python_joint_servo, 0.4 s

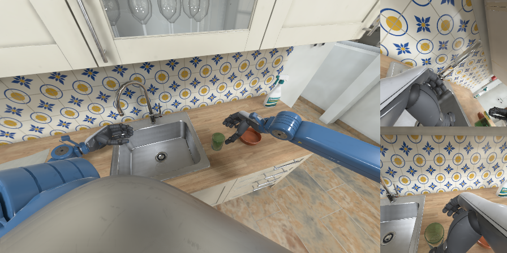R joints 74 39 -86 116 -126 45 -102, 639 84 1066, -20 53 -82, 94 34 0, 111, tips 21 0 176, 30 133 178, 6 133 178, -18 134 173, -38 131 154. L joints -43 22 52 112 122 -54 9, 386 572 1033, 52 -84 -14, -84 -54 6, 66, tips 22 -23 176, 30 -110 178, 6 -111 178, -18 -111 173, -39 -114 155. Torso joints 477. Camera 126 40 1592, 62 33 -72, 47 -88 0
right.servo_j([1.291, 0.677, -1.509, 2.026, -2.191, 0.777, -1.779])
right.gripper.move(0.111)
right.move_thumb(0.021, 0.000, 0.176)
right.move_index(0.030, 0.133, 0.178)
right.move_middle(0.006, 0.133, 0.178)
right.move_ring(-0.018, 0.134, 0.173)
right.move_little(-0.038, 0.131, 0.154)
left.servo_j([-0.758, 0.391, 0.913, 1.957, 2.131, -0.946, 0.156])
left.gripper.move(0.066)
left.move_thumb(0.022, -0.023, 0.176)
left.move_index(0.030, -0.110, 0.178)
left.move_middle(0.006, -0.111, 0.178)
left.move_ring(-0.018, -0.111, 0.173)
left.move_little(-0.039, -0.114, 0.155)
torso.move(0.477)

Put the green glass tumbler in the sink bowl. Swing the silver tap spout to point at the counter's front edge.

right.move_little(-0.039, 0.136, 0.152)
left.servo_j([-0.660, 0.348, 1.037, 1.849, 2.306, -0.972, 0.167])
left.move_index(0.030, -0.110, 0.179)
left.move_middle(0.006, -0.110, 0.177)
left.move_little(-0.039, -0.113, 0.155)
